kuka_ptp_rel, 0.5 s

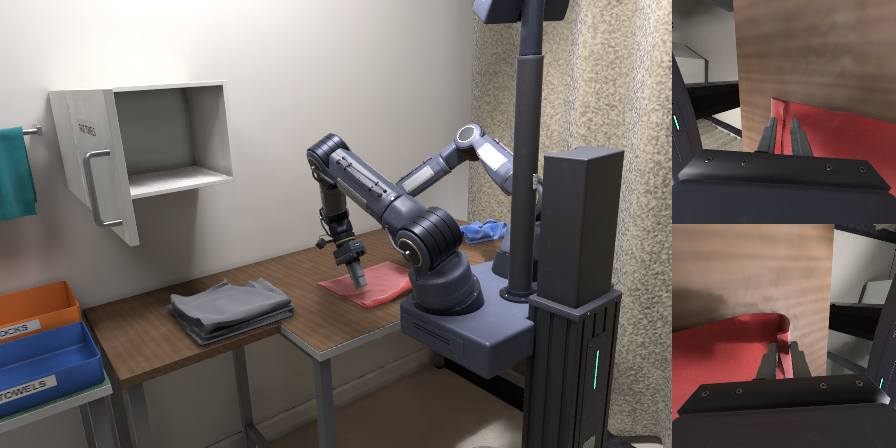R joints 7 64 24 81 -33 78 -55, 433 -110 59, -51 0 -86, -86 0 51, 18. L joints -1 61 9 81 -22 74 -64, 434 119 61, -51 0 -86, 86 -1 -51, 19. Torso joints 537. Base. Camera -707 957 665, 80 -53 -28, -57 -82 -6

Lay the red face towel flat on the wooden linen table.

R: PTP_REL {A1 -2.19, A2 -9.73, A3 0.99, A4 14.57, A5 -6.72, A6 -15.16, A7 9.65}
R: GRIP(30.1)
L: PTP_REL {A1 -4.26, A2 -9.99, A3 -0.73, A4 14.19, A5 -4.56, A6 -16.36, A7 7.59}
L: GRIP(30.6)
